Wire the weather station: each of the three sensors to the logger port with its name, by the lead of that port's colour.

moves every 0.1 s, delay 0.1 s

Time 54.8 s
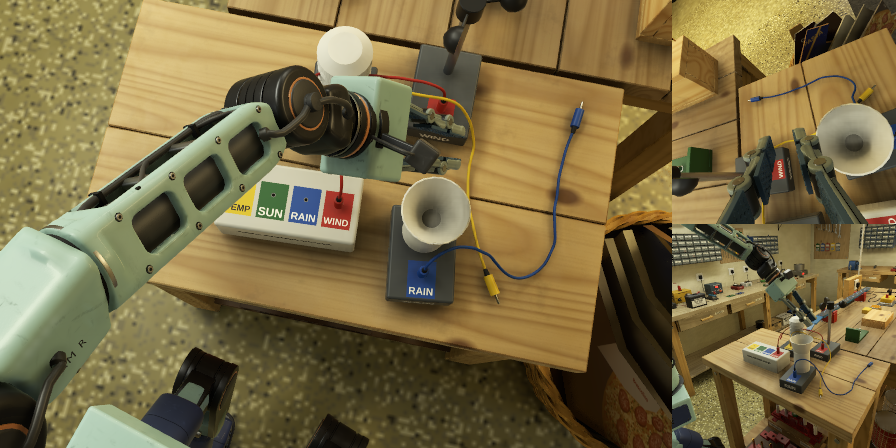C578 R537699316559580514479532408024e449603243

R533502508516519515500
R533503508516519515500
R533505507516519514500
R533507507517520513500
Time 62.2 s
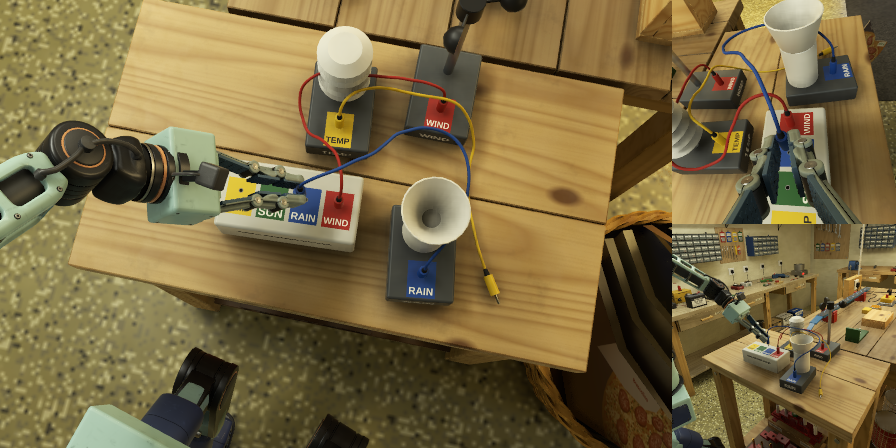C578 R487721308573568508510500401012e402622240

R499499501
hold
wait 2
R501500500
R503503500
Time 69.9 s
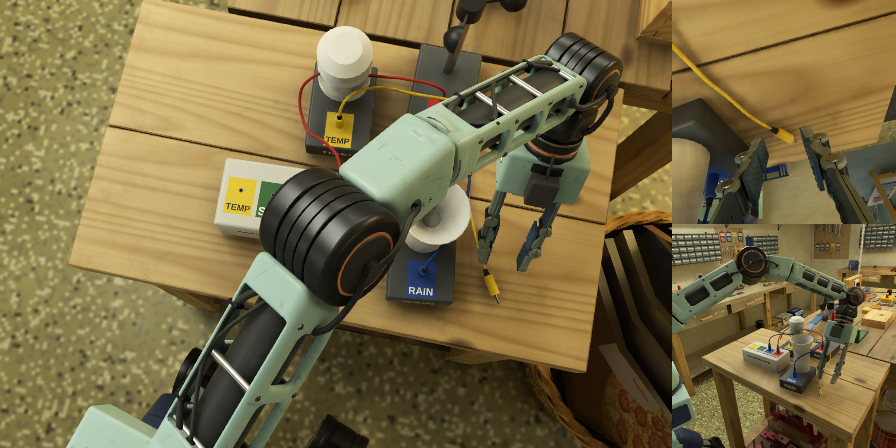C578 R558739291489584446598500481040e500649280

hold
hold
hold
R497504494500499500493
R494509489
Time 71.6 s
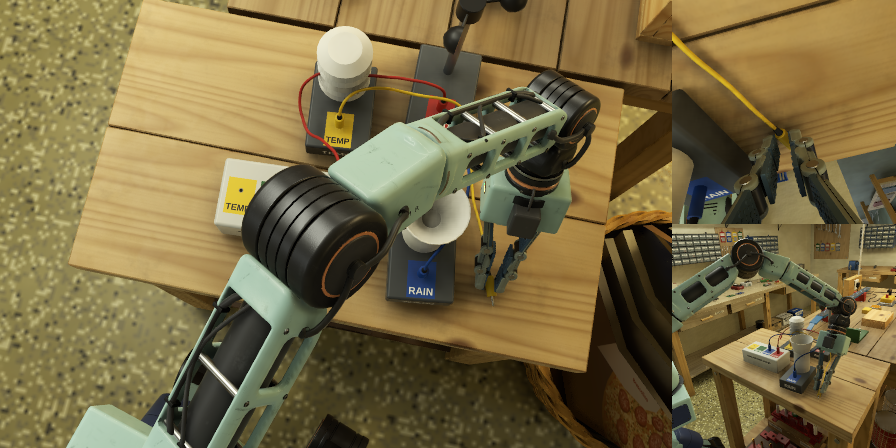C578 R555746284491584447598499482012e497645279

hold
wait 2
R500501500499500500511
hold
hold
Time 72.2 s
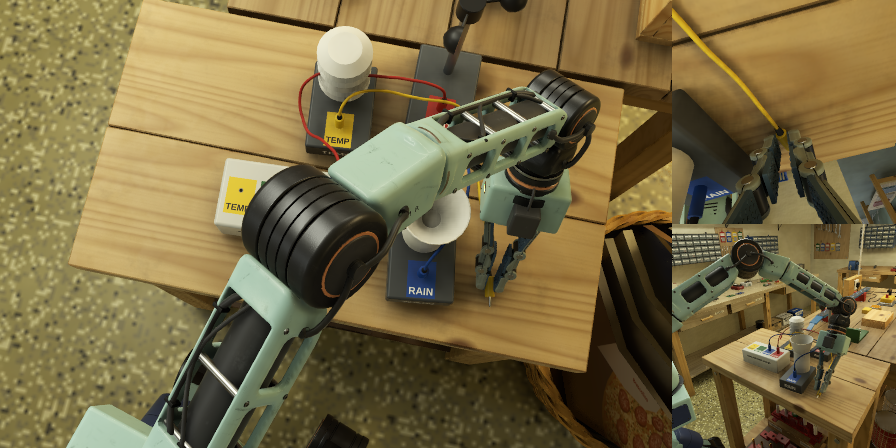C578 R555746284490584446598499482017e497645279

hold
hold
hold
R499501499
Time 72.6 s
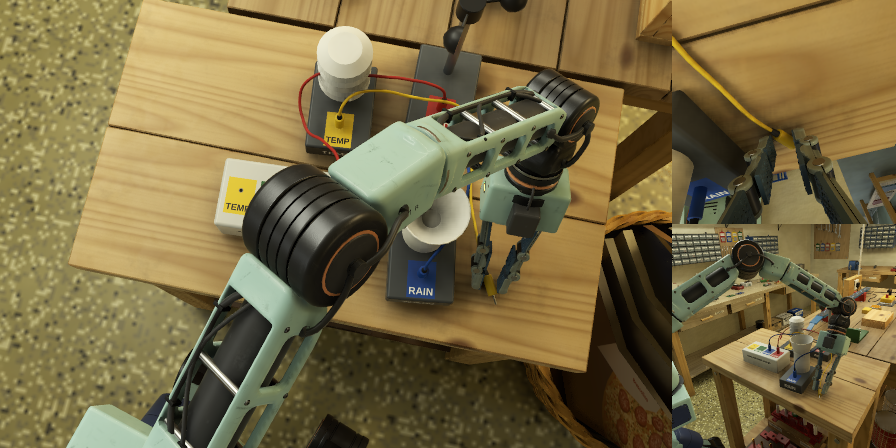C578 R555746284490584446598499482023e497645279

R499502499501500500477
R499502500
hold
hold
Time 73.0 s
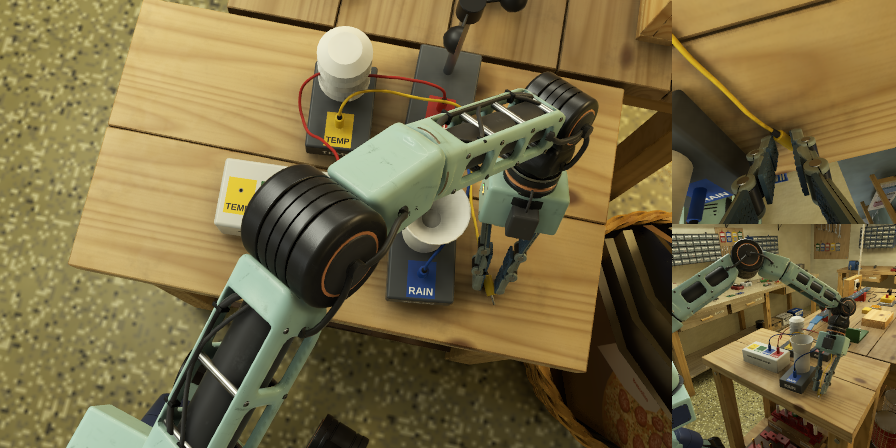C578 R554746284491584447598499482013e497645279

hold
hold
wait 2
R501488501
R502473502
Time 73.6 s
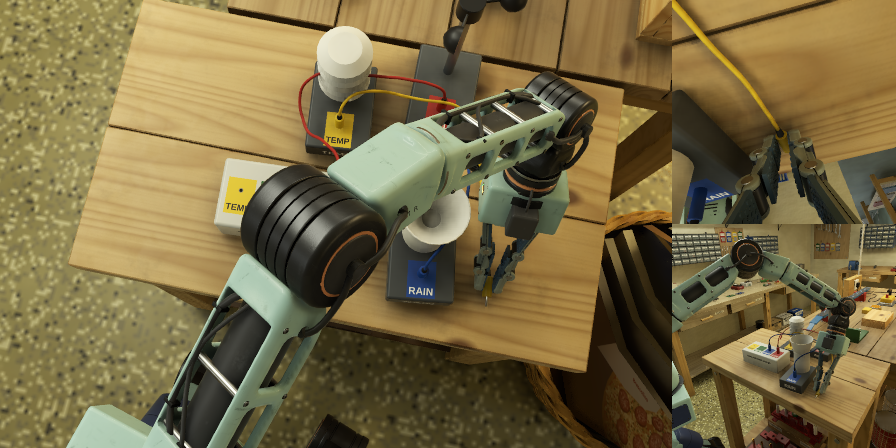C578 R554746284490584447598500482012e496644279

R503457506503501499500
R503448510505503497500
R503442516505506492500
R500442522504509486500
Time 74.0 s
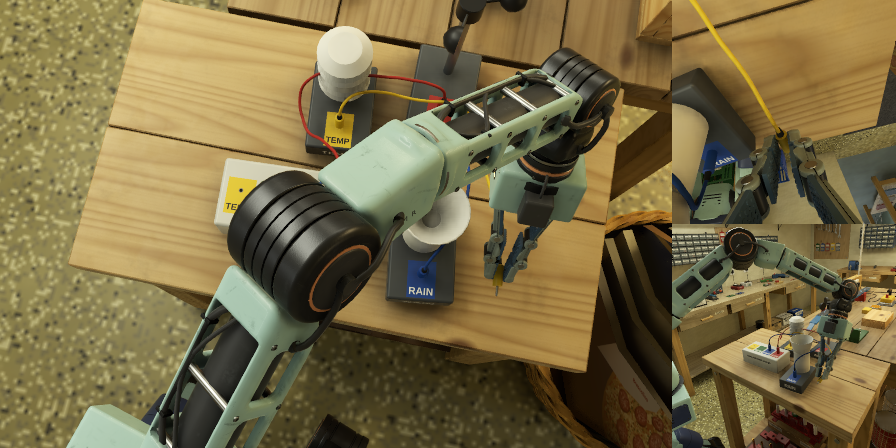C578 R556727287492587452598497479012e493634273

R496444529504512482500
R491449533504513479500e468486502
R480457534503513478500e460488504
R466464535504514477500
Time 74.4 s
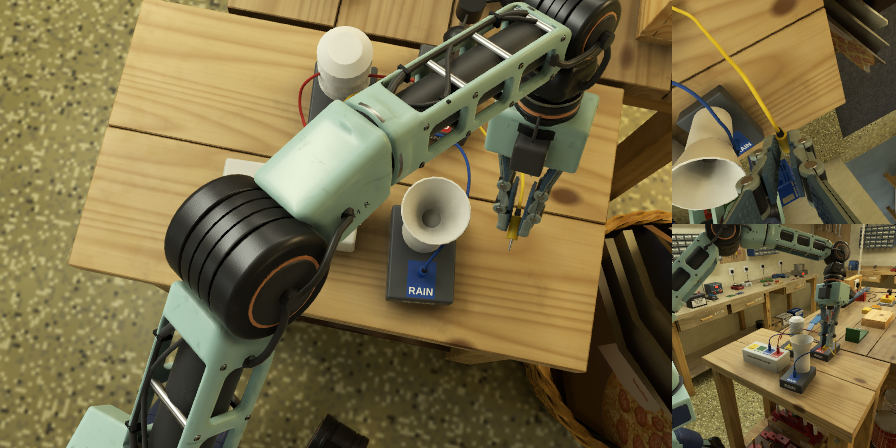C578 R553704300509590458588472461012e479626273

R455473531505514476500
R449482526507513476500
R447490522508511476500
R445494518511510475500
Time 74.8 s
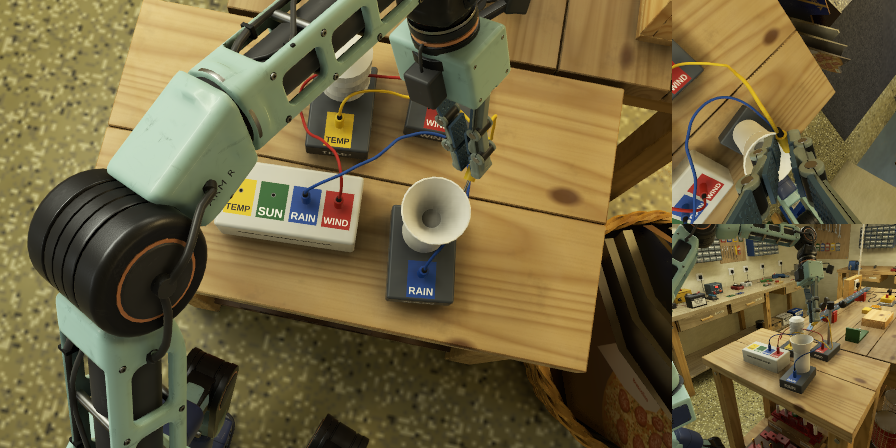C578 R534693313534586462564449442012e455619269

R447499513513509475500e441491480
R449502509516508476500e442494477
R452505505518506478500e447496473
R453507502520505480500e449498468
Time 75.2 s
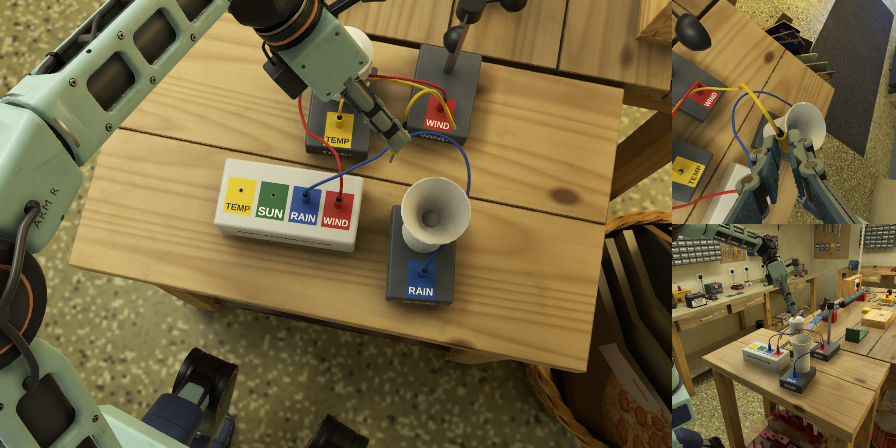C578 R512693318560575474536445424012e430616259

R455509498522504484500
R455512497525503487500
R457513494527502490500
R455516491528501493500
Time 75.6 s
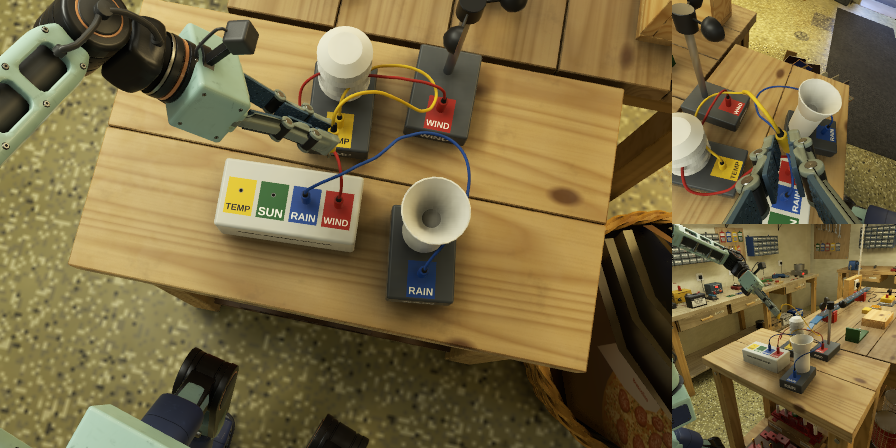C578 R492697318576565496521469408012e411616242

R452521489526503494500
R450527488523505495500
R455534489515505496500
R465539490508504498500
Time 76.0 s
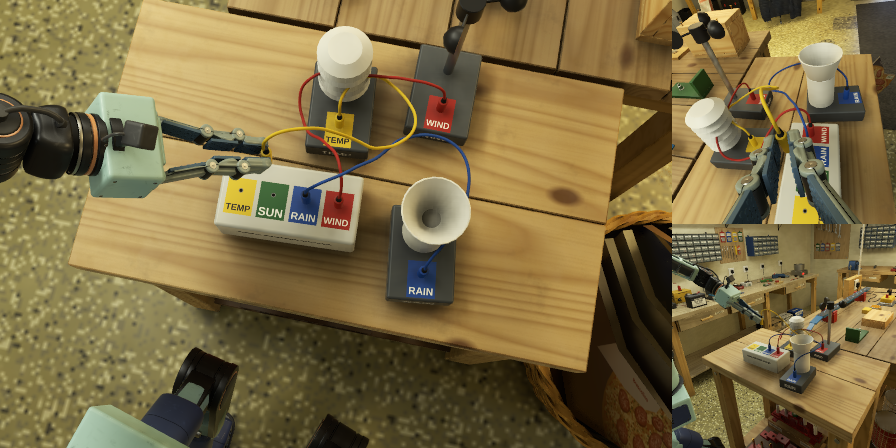C578 R472707313582555515516502401012e391628228

R482536495504502500500
R495528499
R501515499
R501505499
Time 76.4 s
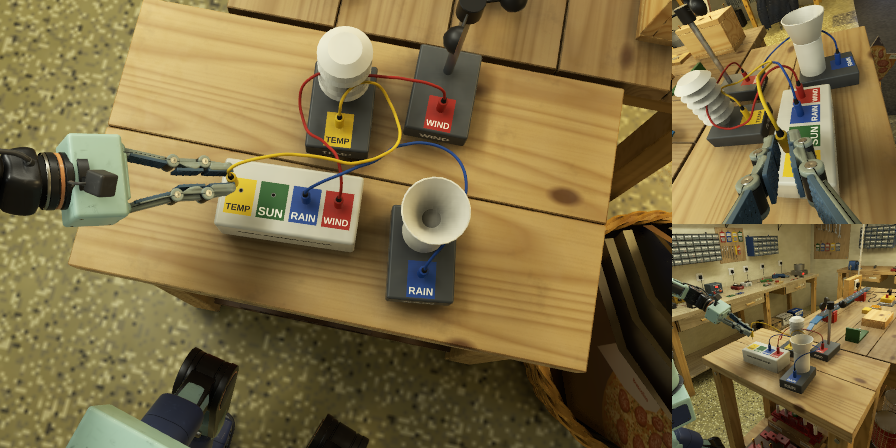C578 R465721311583553516514507401012e385636230

hold
hold
hold
hold
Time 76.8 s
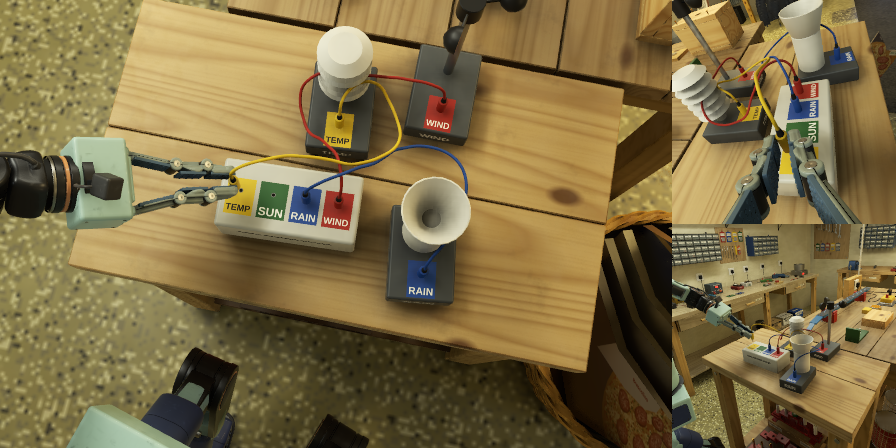C578 R465722311583554516514507401012e385635230

R500499501
R499499501
hold
hold
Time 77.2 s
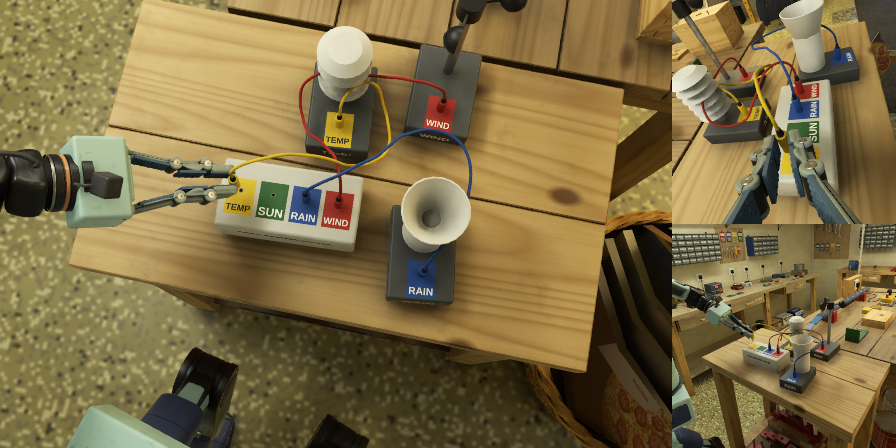C578 R465721311583554516514507401012e385635230

hold
hold
hold
hold
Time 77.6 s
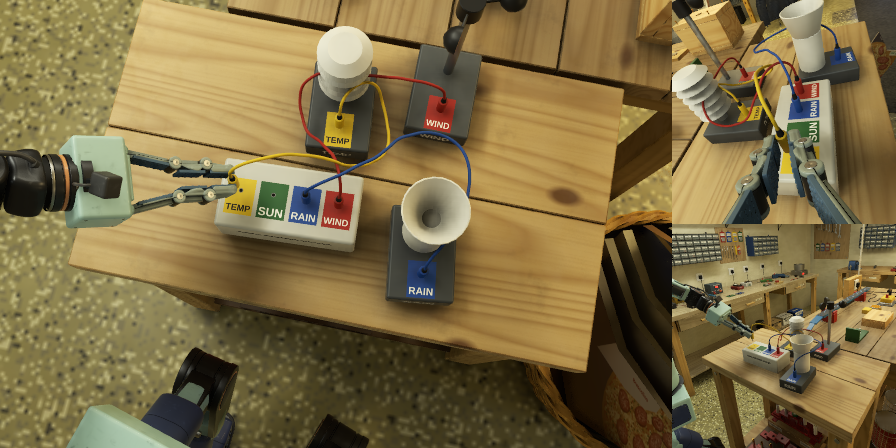C578 R465721311583554516514507401012e385635230

hold
hold
R501501500
R502503501501501499500
R502506501
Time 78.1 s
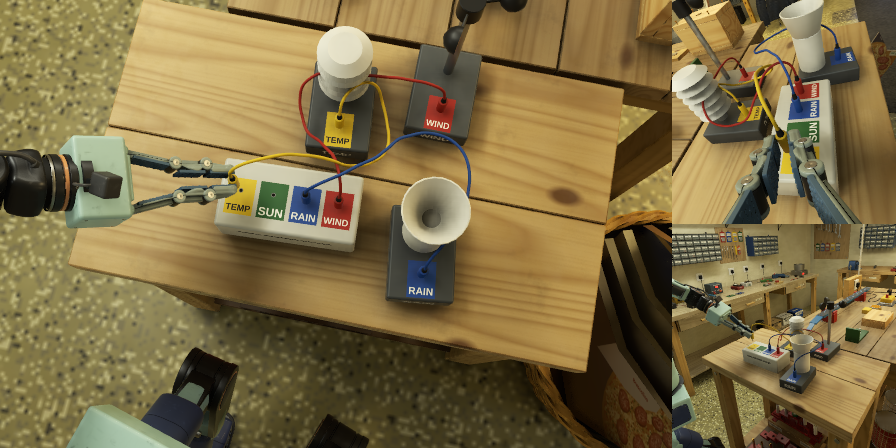C578 R465722311583554516514507401012e385636230

R501507501
R501507500
R500507500
R500507500
